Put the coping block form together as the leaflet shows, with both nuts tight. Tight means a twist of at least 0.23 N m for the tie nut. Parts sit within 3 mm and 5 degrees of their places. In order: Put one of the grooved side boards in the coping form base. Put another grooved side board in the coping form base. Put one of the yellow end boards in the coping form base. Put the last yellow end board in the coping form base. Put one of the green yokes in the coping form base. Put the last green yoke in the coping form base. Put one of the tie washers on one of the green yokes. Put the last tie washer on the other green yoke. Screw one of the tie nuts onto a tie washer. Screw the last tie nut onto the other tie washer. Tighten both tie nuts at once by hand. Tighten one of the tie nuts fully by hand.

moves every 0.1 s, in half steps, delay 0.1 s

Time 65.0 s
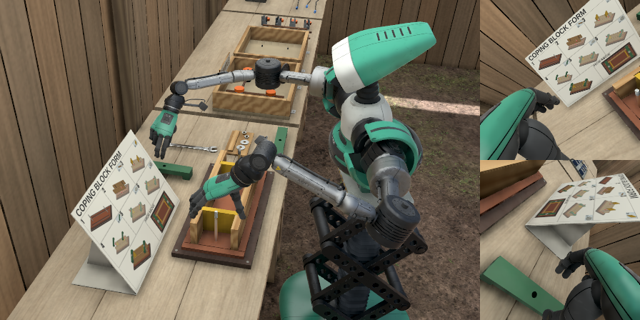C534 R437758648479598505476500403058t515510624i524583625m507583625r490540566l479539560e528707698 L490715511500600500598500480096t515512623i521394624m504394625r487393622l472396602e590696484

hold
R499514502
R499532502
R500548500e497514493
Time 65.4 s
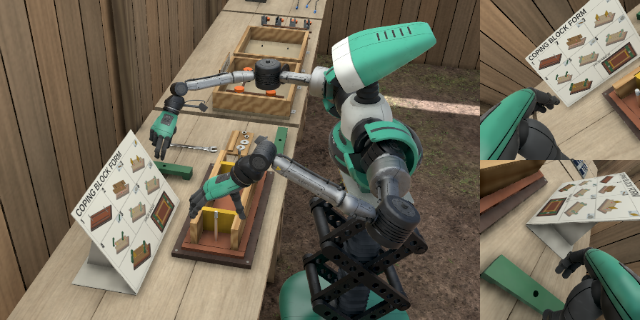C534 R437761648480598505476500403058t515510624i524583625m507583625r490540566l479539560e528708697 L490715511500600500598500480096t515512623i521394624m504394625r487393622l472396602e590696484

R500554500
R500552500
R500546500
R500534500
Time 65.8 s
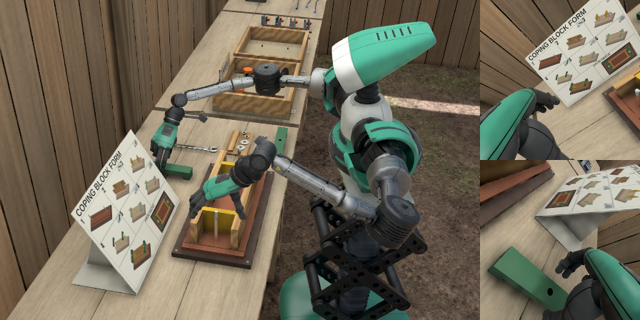C534 R437771648480598505476500403058t515510624i524583625m507583625r490540566l479539560e528711696 L490715511500600500598500480096t515512623i521394624m504394625r487393622l472396602e590696484

R502524501
hold
R500502500
hold
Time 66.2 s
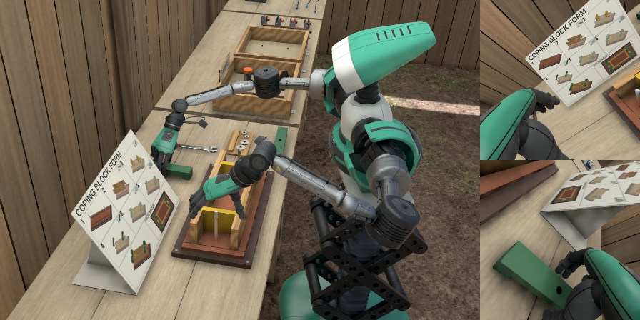C534 R437775648480598505476500403058t515510624i524583625m507583625r490540566l479539560e528714695 L490715511500600500598500480096t515512623i521394624m504394625r487393622l472396602e590696484

hold
Rt500503500i500497500m500497500
Rt500505500i500495500m500495500
Ri500495500m500495500
Rt499505500i500495500m500495500
Rt499504500i500495500m500495500
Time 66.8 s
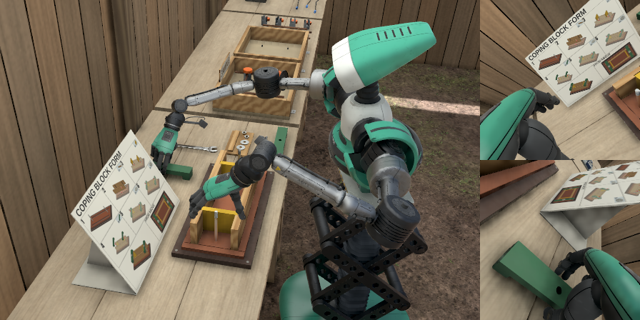C534 R437775648480598505476500403049t516515624i524578625m507579625r490540566l479539560e528714695 L490715511500600500598500480096t515512623i521394624m504394625r487393622l472396602e590696484

Rt500504500i500495500m500495500
Rt500504500i500495500m500495500
Rt500504500i500495500m500495500
Rt500504500i500495500m500494500
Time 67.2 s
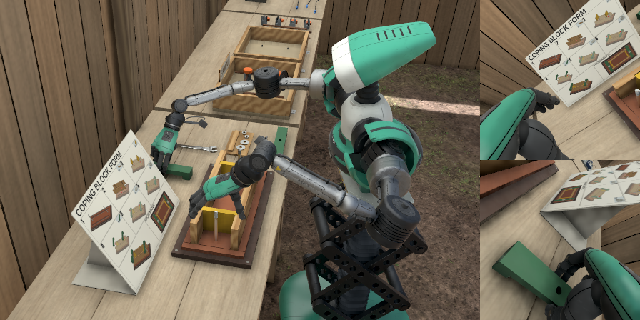C534 R437775648480598505476500403039t515519624i524573625m507573626r490540566l479539560e528714695 L490715511500600500598500480096t515512623i521394624m504394625r487393622l472396602e590696484

Rt500503500i500499500m500498500
Rt501512498i499496499m499496498r500500498l500500498
Rt502520495i499493498m499492496r500500497l501500497
Rt502522494i499491497m499490496
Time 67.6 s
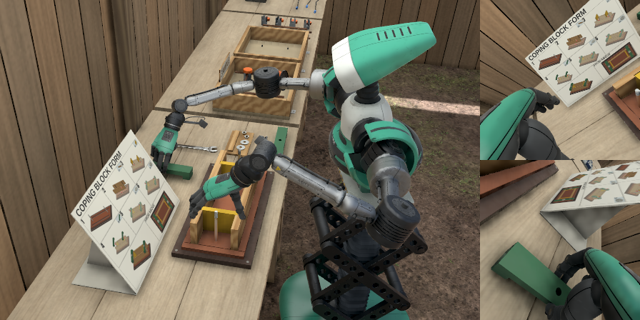C534 R437775648480598505476500403036t515520625i524571625m506571626r490540565l478539559e528714695 L490715511500600500598500480096t515512623i521394624m504394625r487393622l472396602e590696484

Rt502522494i499488497m500488496r500500497l501501497
Rt501521495r500500497
Ri499488498l500500498
R500496500r500500497l500500498
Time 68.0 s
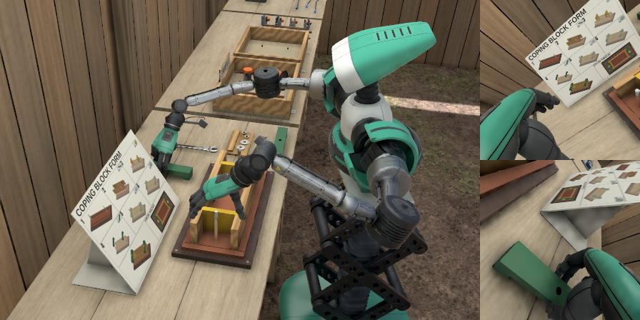C534 R437775648480598505476500403035t515521624i524571625m506571625r490540561l479540555e528714695 L490715511500600500598500480096t515512623i521394624m504394625r487393622l472396602e590696484

R500484500
R500468500r500501497l500501498
R500444500
R501424498
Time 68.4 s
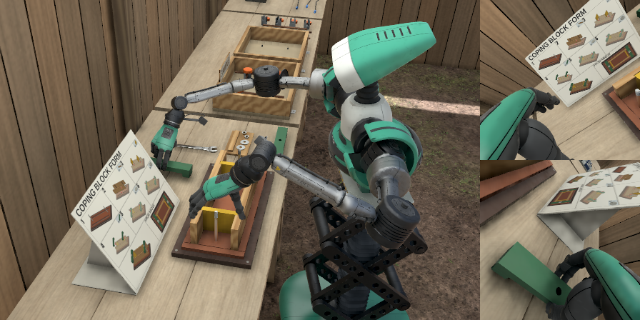C534 R437771648480598505476500403035t515521624i524571625m507571625r491541558l479540553e528713695 L490715511500600500598500480096t515512623i521394624m504394625r487393622l472396602e590696484

R503400495m499489497r499501499l500501498e498450511
R506382490e499440506
R512374479e499442502
R517374468r500501499e500442496
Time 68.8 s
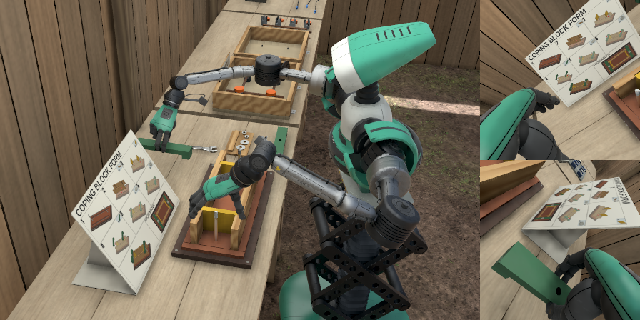C534 R437748647479598505476500403035t515521624i524571625m506571625r490542557l478541551e528703698 L490715511500600500598500480096t515512623i521394624m504394625r487393622l472396602e590696484

R526384453
R535392435501498498500
R544418415
R552444398e500464481
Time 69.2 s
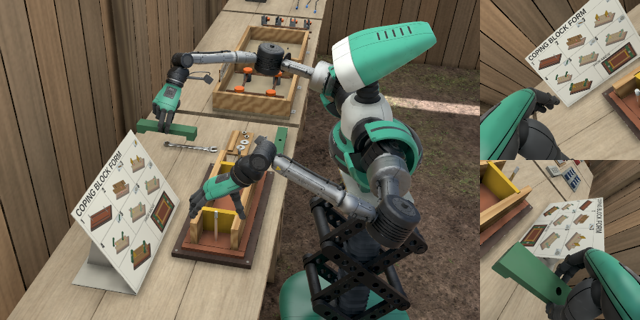C534 R445723632480598505476501403035t515521624i524571625m506571625r490542556l478541551e528690695 L490715511500600500598500480096t515512623i521394624m504394625r487393622l472396602e590696484

R560474389e498472480
R562496385e496484476
R563510384497498501500e491488469
R562516385e489490461
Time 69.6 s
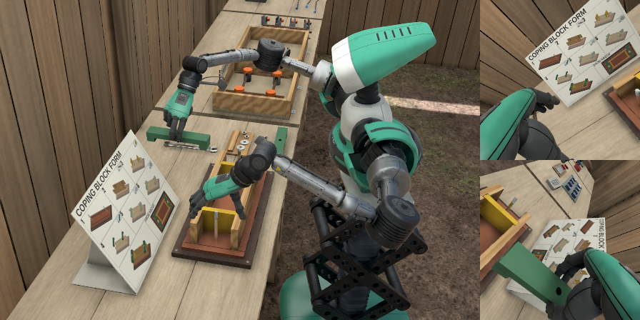C534 R458721607480598505477500403035t515521624i524571625m506571625r490542556l478541551e527685689 L490715511500600500598500480096t515512623i521394624m504394625r487393622l472396602e590696484

R562518385500498500500e489488452
R563518384e488486442
R563518384e491486434
R562518385498498499500e492490428
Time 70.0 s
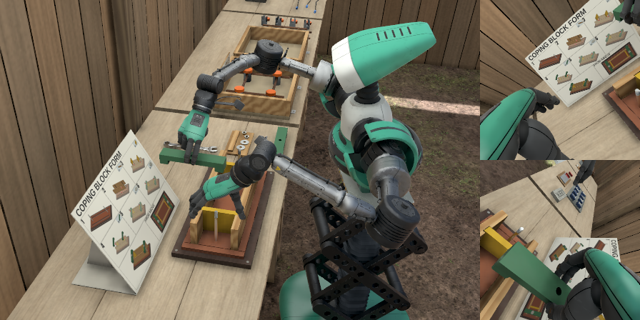C534 R471725582480598506477501403035t515521624i524571625m506571625r490542556l478541551e525683677 L490715511500600500598500480096t515512623i521394624m504394625r487393622l472396602e590696484

R561522387e497490424
R559526391
R552532405
R543538425499498502500
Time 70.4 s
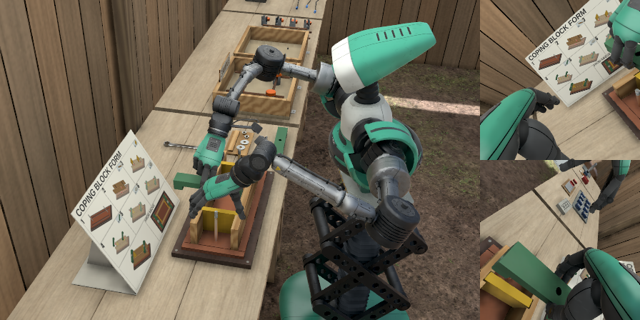C534 R483731559480598505478501402035t515521624i524571625m506571625r490542556l478541551e524682660 L490715511500600500598500480096t515512623i521394624m504394625r487393622l472396602e590696484

R524540456
R510536483
R503520499
R501506503
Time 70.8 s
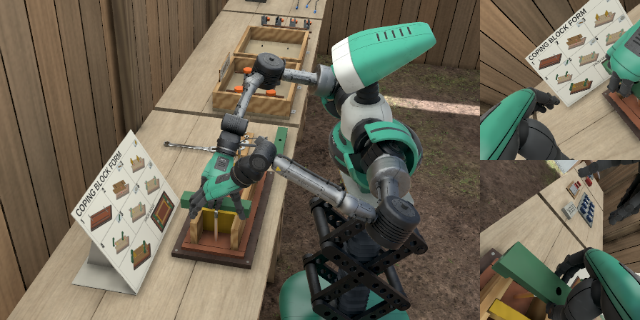C534 R487738553480598505479500402035t515521624i524571625m506571625r490542556l478541551e524685655 L490715511500600500598500480096t515512623i521394624m504394625r487393622l472396602e590696484

hold
hold
R499510497501500498500e501500491
R500522496504500498500
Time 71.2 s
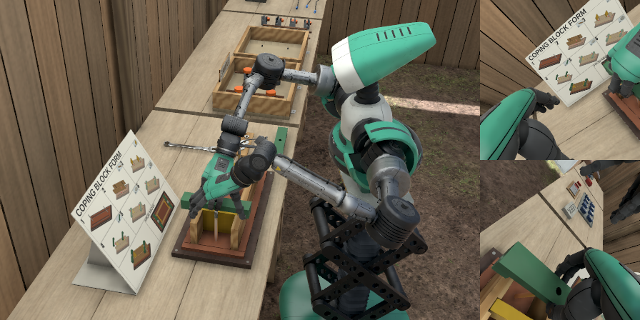C534 R487738553480598505479500402035t515521624i524571625m506571625r490542556l478541551e524685655 L490715511500600500598500480096t515512623i521394624m504394625r487393622l472396602e590696484

R503522495
R501520498
R500514500
R502512501
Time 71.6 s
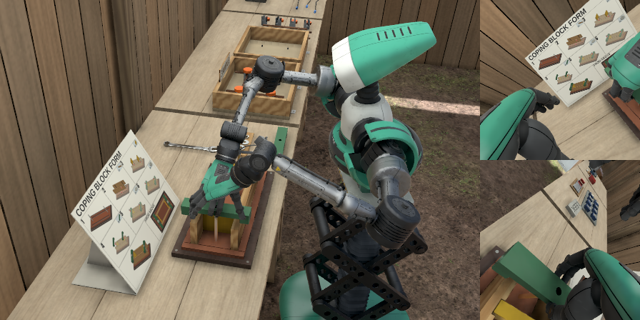C534 R487744552481598506479502402035t515521624i524570625m506571625r490542556l478541551e524687653 L490715511500600500598500480096t515512623i521394624m504394625r487393622l472396602e590696484

R502506501
R500504500
hold
hold
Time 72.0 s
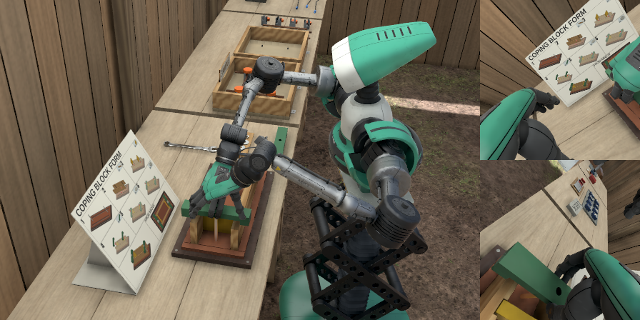C534 R487745552481598506479502402035t515521624i524570625m506571625r490542556l478541551e524687653 L490715511500600500598500480096t515512623i521394624m504394625r487393622l472396602e590696484

R500508500
R500516500
R502522501
R502522501
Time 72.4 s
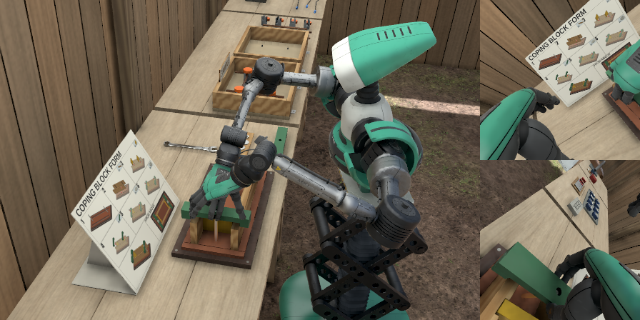C534 R487748552481598506479502402035t515521624i524570625m506571625r490542556l478541551e524689653 L490715511500600500598500480096t515512623i521394624m504394625r487393622l472396602e590696484

R500522500
R500518500
R502510501
hold
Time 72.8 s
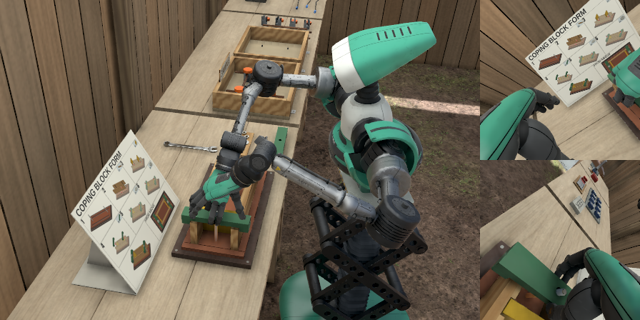C534 R487752552480598506479502402035t515521624i524570625m506571625r490542556l478541551e523690653 L490715511500600500598500480096t515512623i521394624m504394625r487393622l472396602e590696484

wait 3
Li501500500r500508501l500501501
Li502500500m501500500r500538496l502520507
Lm502500500r502563471l505552499
R500500500 Li502500500r502555450l507563472
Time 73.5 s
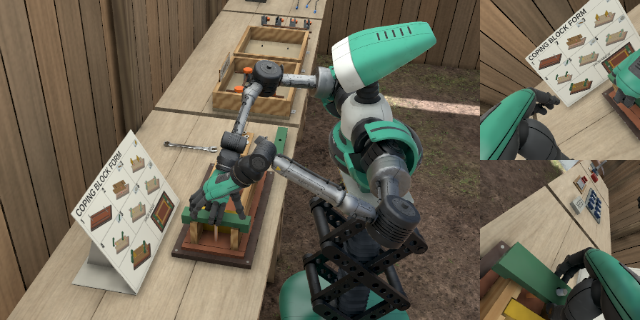C534 R487752552480598506479502402035t515521624i524570625m506571625r490542556l478541551e523690653 L490715511500600500598500480096t515512623i522395624m504394625r487405623l472400605e590696484

Lr502529451l505543453
Lr501506471l502516460
Ll500500483
Lr501499497l501500497
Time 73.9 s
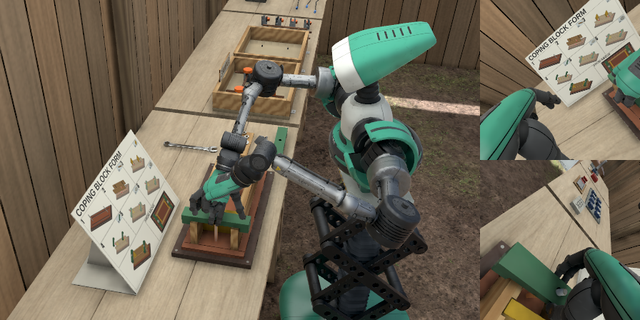C534 R487752552480598506479502402035t515521624i524570625m506571625r490542556l478541551e523690653 L490715511500600500598500480096t515512623i524395624m506394625r490460568l478462564e590696484

Rt500511498i499494499m500495499 Lt500495501i500509501m500506500r500499498l501499497
Rt500501500i500499500m500499500 Lt500489501i500514501m500511500
Rt500499500i500501500m500501500 Lt500489501i500514500m500512500
Rt500499500i500502500m500502500 Lt500487500i500511500m500512500l500500499
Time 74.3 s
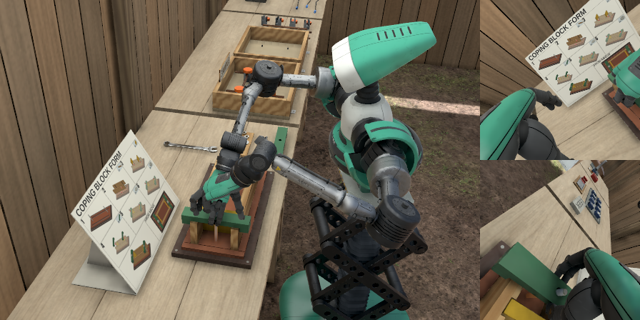C534 R487752552480598506479502402036t515520624i524571626m506571626r490542556l478541551e523690653 L490715511500600500598500480091t515507624i524403626m506399625r490459566l479461561e590696484

Rt500499500i500503500m500503500 Lt500488500i500505500m500512500
Rt500498500i500503500m500503500 Lt500494500i500506500m500510500
Rt500494500i500507500m500507500r500500503l500500502 Lt500494500m500505500
Rt500496500r500499504l500499503 Lt500495500i500502500
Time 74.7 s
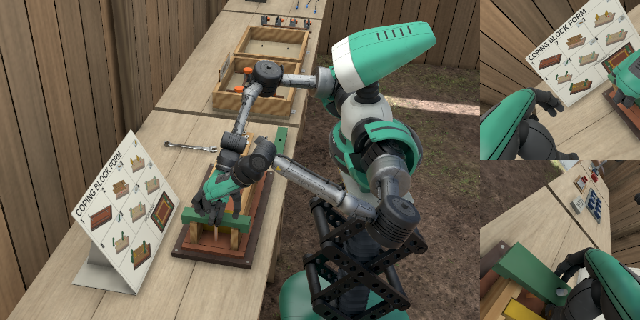C534 R487752552481598506479502402042t515517625i524574626m506574626r490542556l478541551e523691653 L490715511500600500598500480063t515493624i524415625m506415625r490459566l479461560e590696484

Ri500504500r500497505l501498506 Lt500485499i500506500m500505499r500500498l500500498
Rr500499506 Lt500499500i500501500m500501500r500501500l500500499
Rl500500503 Lr500500501
Rr500501503l500500502 Ll501500501
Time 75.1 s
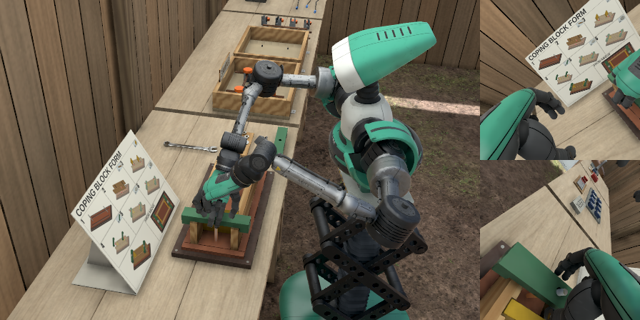C534 R487752552481598506479502402051t514514625i524579626m506580626r490540562l479540556e523691653 L490715511500600500598500480050t515484624i524419625m506418625r490460565l478461559e590696484

R500488500r500500502l500500502 Lr500500501
R500470500e504478500
R499450513500504500500r500500502e503470514
R497436536501508498500r500500501l500499501e503466534
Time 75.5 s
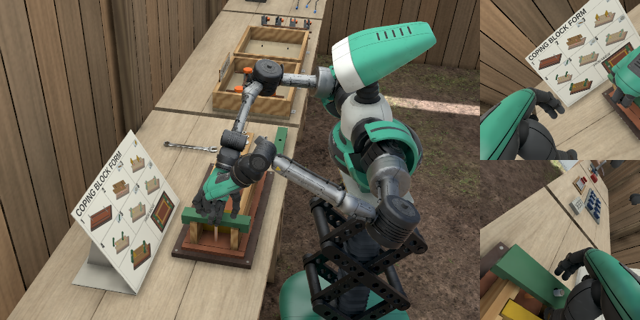C534 R487749552481598506479502402051t514514625i524579626m506580626r490540565l479540559e524689653 L490715511500600500598500480058t515490624i524417625m506417625r490460566l479461560e590696484

R494436569499514497500e501460564 L502502513500498500500
R493448601499520497500e508456591 L504506533500496500500
R492464621499524495500e512468605 L507514558500492500500
R493472629500526493500e520476610 L509520582498488499500
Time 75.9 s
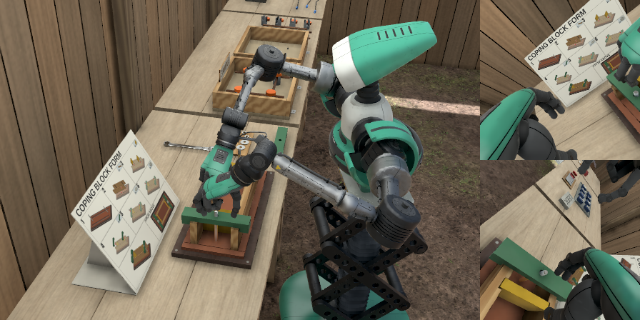C534 R486736569483598508467502406051t514514625i524579626m506580626r490540566l478539560e525679672 L491716515500600500598500482058t515490624i524417625m506417625r490460566l479461560e589696484

R490474629499526495500e529480611 L510522604500486500500
R493480629499526495500e537486609 L512528619500484500500
R493478629499526495500e543492603 L514528628499482502500
R492482630499528495500e548502599 L516532629500482500500
